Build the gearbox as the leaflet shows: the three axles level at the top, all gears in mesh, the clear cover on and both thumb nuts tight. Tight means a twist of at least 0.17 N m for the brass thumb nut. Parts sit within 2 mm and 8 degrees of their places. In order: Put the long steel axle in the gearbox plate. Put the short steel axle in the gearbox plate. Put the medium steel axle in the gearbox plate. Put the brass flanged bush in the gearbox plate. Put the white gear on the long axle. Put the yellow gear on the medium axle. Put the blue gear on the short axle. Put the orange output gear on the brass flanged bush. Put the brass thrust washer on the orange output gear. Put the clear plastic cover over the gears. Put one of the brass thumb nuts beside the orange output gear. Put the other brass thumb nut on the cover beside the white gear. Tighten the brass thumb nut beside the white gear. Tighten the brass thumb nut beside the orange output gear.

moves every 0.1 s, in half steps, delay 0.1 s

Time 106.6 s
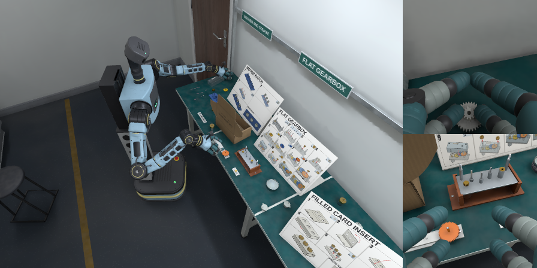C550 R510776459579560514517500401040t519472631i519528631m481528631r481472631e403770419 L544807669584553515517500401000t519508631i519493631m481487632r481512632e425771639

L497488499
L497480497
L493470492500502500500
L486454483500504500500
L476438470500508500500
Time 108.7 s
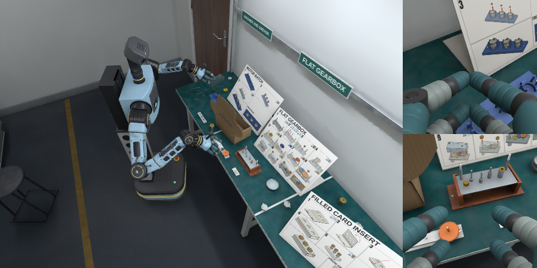C550 R510776459579560514517500401040t519472631i519528631m481528631r481472631e403770419 L505776614584553486483500401000t519506632i519493632m481493632r481506632e389769643

Lt500498499
hold
hold
hold
hold
hold
hold
hold
hold
hold
Lt500498499
hold
hold
Li500503498
hold
hold
hold
Li500504499m500504498r500496498
hold
hold
hold
hold
hold
hold
Lm500503499r500497499
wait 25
L505502528500496500500i500503499
L510506560501490502500t500502499i500499499m500500499r500500499
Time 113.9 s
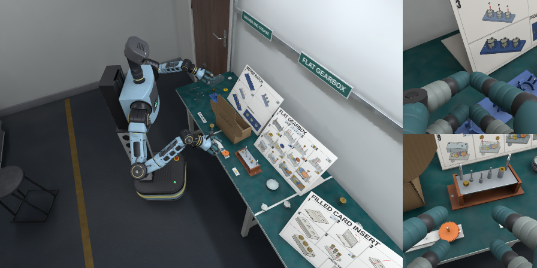C550 R510776459579560514517500401040t519472631i519528631m481528631r481472631e403770419 L505776614584553485482500402000t519506632i519493632m481493632r481506632e389769643

L519518601501482504500t500508499i500493499m500494499r500507499
L524528631499474504500t500512499i500489499m500490499r500511499e502494506
L528540648499468504500t500510500e508496506
L531548658499464504500e516498505
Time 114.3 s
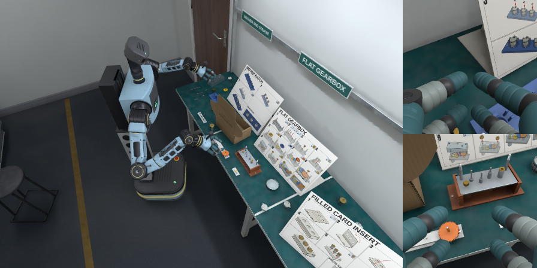C550 R510776459579560514517500401040t519472631i519528631m481528631r481472631e403770419 L508778626584554491490500401008t519513631i519488631m481489631r481511631e389769644

L531552658501464504500e525500505
L528552655502466506500t500499500i500499500e530498507
L523540633501472504500t500499500e530496509
L517528606501478504500e528494508
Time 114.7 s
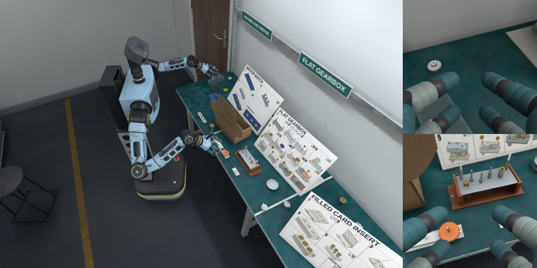C550 R510776459579560514517500401040t519472631i519528631m481528631r481472631e403770419 L513787653582557507509499400019t519518631i519482631m481483631r481517631e393768645

L511514568e519496507
Le511498503
hold
hold
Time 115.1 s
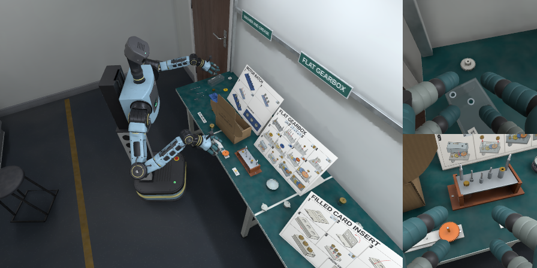C550 R510776459579560514517500401040t519472631i519528631m481528631r481472631e403770419 L515790664581558513516500401019t519517631i519482631m481483631r481517631e395767646

L498498501
hold
L503498501
L528502504501500497500
L564506509501500496500
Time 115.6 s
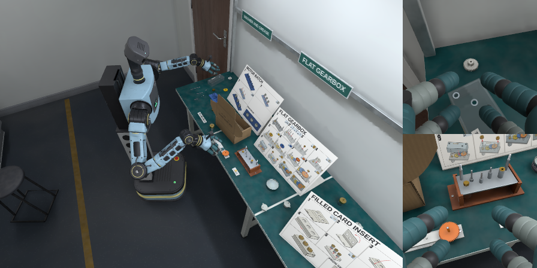C550 R510776459579560514517500401040t519472631i519528631m481528631r481472631e403770419 L516790665581557514517500401019t519517631i519482631m481483631r481517631e396767646

L603522516502498493500
L632538521501498491500
L635554523503500491500
L617564518503500491500
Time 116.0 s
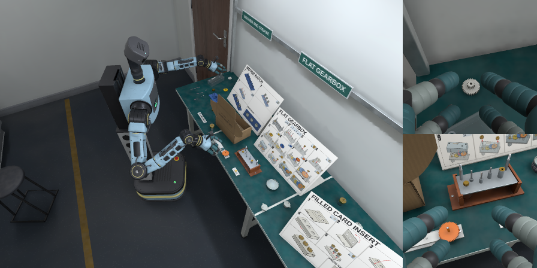C550 R510776459579560514517500401040t519472631i519528631m481528631r481472631e403770419 L531794668582555514517499402019t519517631i519482631m481483631r481517631e408767646

L578564509
L543556503
L518542498
L506528498
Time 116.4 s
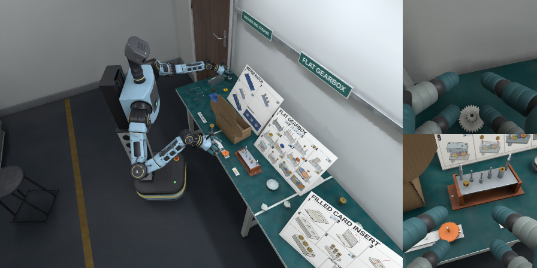C550 R510776459579560514517500401040t519472631i519528631m481528631r481472631e403770419 L544804670584552515517500401019t519517631i519482631m481483631r481517631e424770641

L501516497
hold
L497502499499500498500
hold
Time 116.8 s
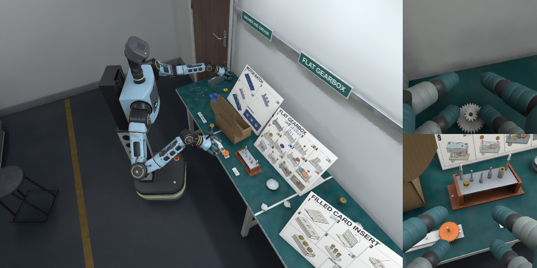C550 R510776459579560514517500401040t519472631i519528631m481528631r481472631e403770419 L545807669584552515517500401019t519517631i519482631m481483631r481517631e425770639

hold
L498498501
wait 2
L497500499
L495500497
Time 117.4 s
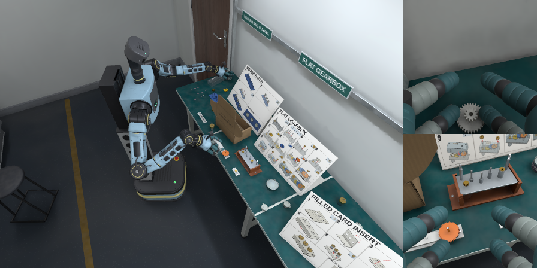C550 R510776459579560514517500401040t519472631i519528631m481528631r481472631e403770419 L545807669585551515517500401019t519517631i519482631m481483631r481517631e425771639

hold
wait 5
L497500499
hold
hold
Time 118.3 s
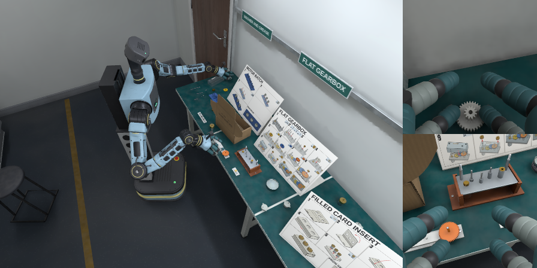C550 R510776459579560514517500401040t519472631i519528631m481528631r481472631e403770419 L544807669585551515517500401019t519517631i519482631m481483631r481517631e425771639

hold
hold
hold
L499500498
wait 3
Lt500496500i500505500m500504500r500496500
hold
Lt500496500i500505500m500504500r500496500
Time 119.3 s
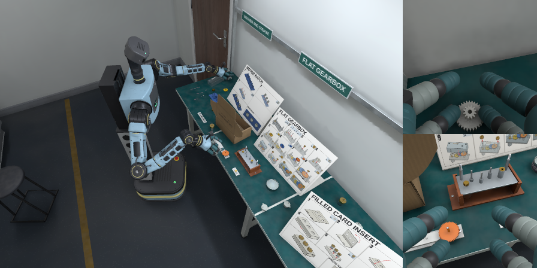C550 R510776459579560514517500401040t519472631i519528631m481528631r481472631e403770419 L544808669585551515517500401015t519516631i519484631m481484631r481516631e425771639

Lt500496500i500505500m500505500r500496500
L498500501t500496500i500505500m500505500r500496500
Lt500496500i500505500m500500499r500501500
Lt500496500i500505500m500500499
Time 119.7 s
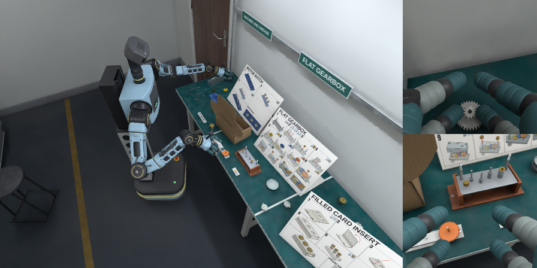C550 R510776459579560514517500401040t519472631i519528631m481528631r481472631e403770419 L544808669585551515517500401005t519511631i519490631m481486632r481514631e425771639

Lt500496500i500505500
Lt500495500i500504500
Lt500500499i500501500m500501500r500498500
Li500501499
Lt500499500i500503499m500503500r500496500
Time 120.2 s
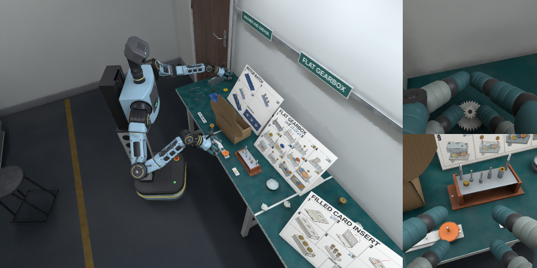C550 R510776459579560514517500401040t519472631i519528631m481528631r481472631e403770419 L544808669585551515517500401000t519507631i519493632m481486631r481514631e425771639

Lt500498500
Lt500498500i500502499r500497499
hold
hold
hold
L498498501
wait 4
L500496500
hold
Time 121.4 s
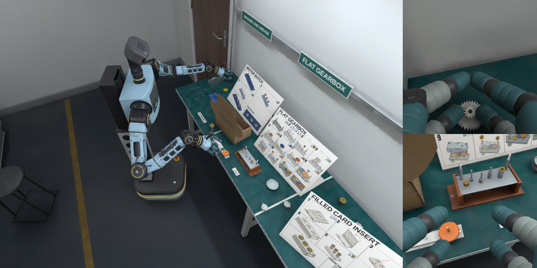C550 R510776459579560514517500401040t519472631i519528631m481528631r481472631e403770419 L544808669585551515517500401000t519507631i519493631m481486631r481514631e425771639

L499494498
L497490499
L497484499
L497480499
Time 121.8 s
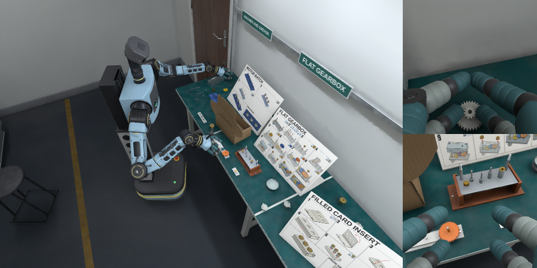C550 R510776459579560514517500401040t519472631i519528631m481528631r481472631e403770419 L544807669585551515517500401000t519507631i519493631m481486632r481514631e425771639

hold
hold
hold
hold
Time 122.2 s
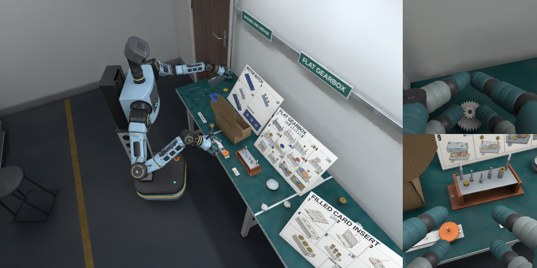C550 R510776459579560514517500401040t519472631i519528631m481528631r481472631e403770419 L544805669585551515517500401000t519507631i519493631m481486632r481514631e424770640

L494478495
L488458487500504500500
L472430465500508500500
L456412440500512500500e444480534
L437404413500518500500
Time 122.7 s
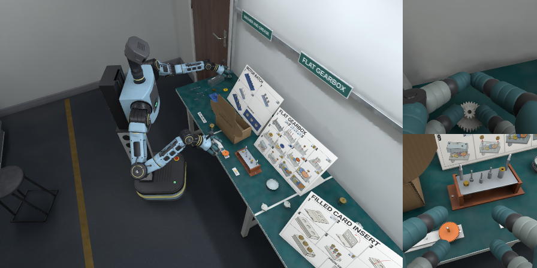C550 R510776459579560514517500401040t519472631i519528631m481528631r481472631e403770419 L542798666585551513515500401000t519507631i519493631m481486632r481513631e419769643

L422408391500522500500
L410422375500526500500
L403434365501528502500
L400446362501530502500
